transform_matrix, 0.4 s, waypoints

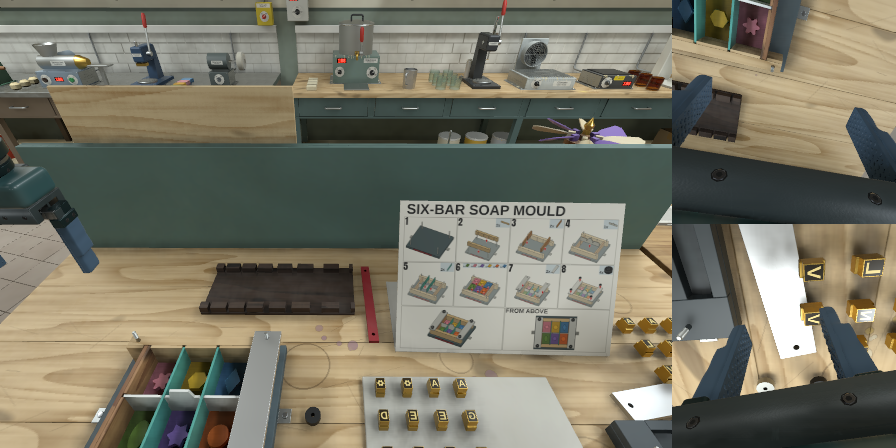R 408 -634 93, 0 0 -100, 99 15 0, 57. L 422 371 316, 1 0 -100, 0 100 0, 110. Base. Head 0 36. Camera 117 0 594, 81 0 -59, 0 -100 0
right matrix: -0.149 0.989 0.000 0.408 0.989 0.149 0.000 -0.634 0.000 0.000 -1.000 0.093; gripper: 0.057
left matrix: -1.000 -0.002 0.008 0.422 -0.002 1.000 -0.002 0.371 -0.008 -0.002 -1.000 0.316; gripper: 0.110
base: 0.000 0.000 0.000
head: -0.002 0.628

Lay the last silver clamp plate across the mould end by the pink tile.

right matrix: -0.151 0.989 0.001 0.408 0.989 0.151 -0.004 -0.633 -0.004 0.000 -1.000 0.076
left matrix: -1.000 -0.002 0.008 0.421 -0.002 1.000 -0.002 0.371 -0.008 -0.002 -1.000 0.316
